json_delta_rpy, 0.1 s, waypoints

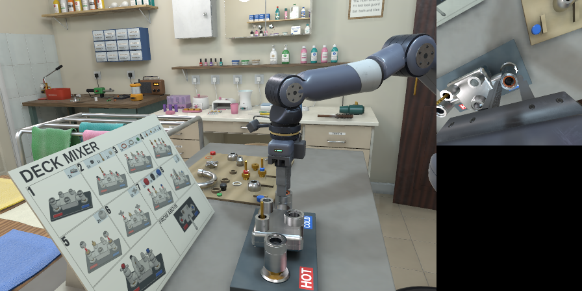R 577 416 101, 0 0 -100, -7 -100 0, 36. Base. Camera 476 1126 416, 33 -90 -28, -94 -33 -4

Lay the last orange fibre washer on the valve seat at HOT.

{"arm": {"position": {"x": -9.9, "y": 28.3, "z": 20.0}, "rotation": {"roll": 0.1, "pitch": -3.9, "yaw": 10.1}, "grip": 0.35}, "base": {"forward": 0.0, "left": 0.3, "turn_left": 0.0}}
